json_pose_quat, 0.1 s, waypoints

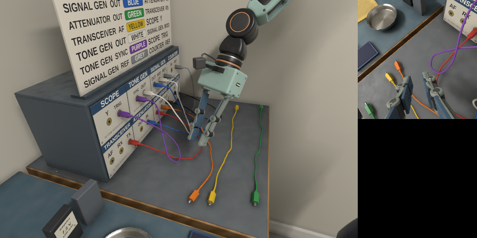R 477 95 119, 9 49 -87, 98 -18 0, 22. Camera 235 477 440, 54 -67 -51, -79 -62 -3
{"arm": {"position": [0.477, 0.095, 0.119], "rotation": [0.163, -0.743, -0.618, -0.198], "gripper": 0.022}}

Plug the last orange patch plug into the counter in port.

{"arm": {"position": [0.452, 0.141, 0.098], "rotation": [0.178, -0.698, -0.668, -0.185]}}
